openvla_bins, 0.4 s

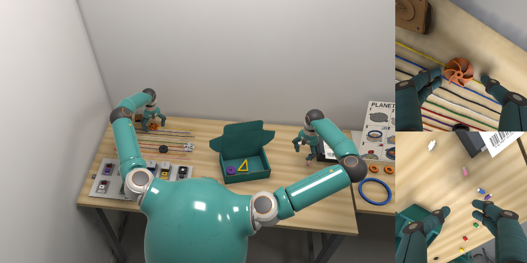R 487 98 1553, 4 66 75, 74 49 -47, 40, tips 0 -29 145, 12 28 147, -12 28 147. L -238 -28 1868, 3 66 75, 95 -25 18, 73, tips 0 45 145, 12 -44 146, -12 -44 146. Base. Camera 1406, -3 -65 -76

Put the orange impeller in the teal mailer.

128 128 128 128 128 128 81 128 128 128 128 128 128 128 128 128 125 122 127 128 128 128 147 128 128 128 128 128 128 128 128 128 128 128 128
